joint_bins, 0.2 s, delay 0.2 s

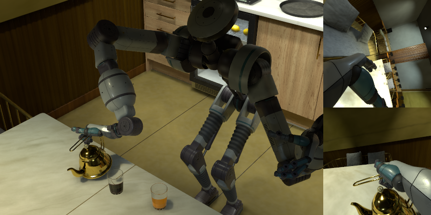R joints 152 18 -135 102 -111 99 12, 829 -190 879, 63 -27 -73, -21 -96 18, 0, tips 70 123 96, 32 61 79, 7 65 97. L joints 52 37 50 117 70 -82 93, 623 598 1135, 72 -69 11, -67 -64 38, 119, tips 21 13 152, 30 -130 154, 6 -130 154. Torso joints 285. Camera 1731 1066 2050, -63 -56 -54, -65 76 -2

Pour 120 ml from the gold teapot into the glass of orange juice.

133 134 134 126 127 128 113 0 128 128 128 128 128 128 128 128 126 128 128 128 128 128 128 128 255 128 128 128 128 128 128 128 128 128 128
